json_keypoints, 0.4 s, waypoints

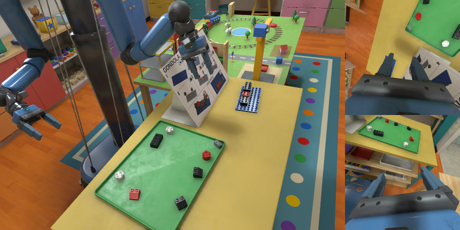R 417 -38 139, 33 78 -53, 92 -15 35, 94. L 275 568 260, 25 32 -91, -16 -92 -37, 48. Base. Camera 1035 551 709, -76 -12 -64, -6 99 -12
{"right": {"points": [377.8, -131.6, 202.7, 364.8, -29.4, 118.9, 470.1, -46.7, 159.0]}, "left": {"points": [245.3, 529.1, 369.4, 269.5, 536.9, 247.4, 280.2, 599.1, 272.3]}, "base": [0.0, 0.0, 0.000]}

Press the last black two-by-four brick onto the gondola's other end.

{"right": {"points": [377.8, -131.6, 202.6, 364.8, -29.3, 118.8, 470.1, -46.6, 159.0]}, "left": {"points": [332.1, 453.3, 308.4, 348.6, 431.3, 186.8, 362.1, 497.2, 195.6]}}
